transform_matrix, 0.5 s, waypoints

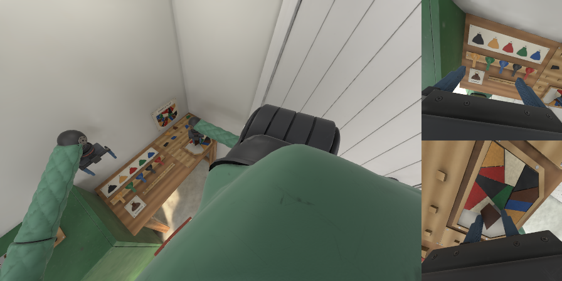R 563 -553 44, 1 -1 -100, -76 -65 0, 40. L 762 -35 263, 0 0 -100, 0 -100 0, 110. Base. Camera 103 -67 930, 34 -50 -80, -83 -57 0
right matrix: 0.648 -0.762 0.008 0.563 -0.762 -0.648 -0.006 -0.553 0.010 -0.002 -1.000 0.044; gripper: 0.040
left matrix: 1.000 0.000 -0.001 0.762 0.000 -1.000 0.002 -0.035 -0.001 -0.002 -1.000 0.263; gripper: 0.110
base: 0.000 0.000 0.000

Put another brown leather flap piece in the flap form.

right matrix: 0.634 -0.773 -0.004 0.546 -0.773 -0.634 -0.001 -0.546 -0.002 0.004 -1.000 0.024; gripper: 0.037
left matrix: 1.000 0.000 -0.001 0.763 0.000 -1.000 0.003 -0.036 -0.001 -0.003 -1.000 0.262
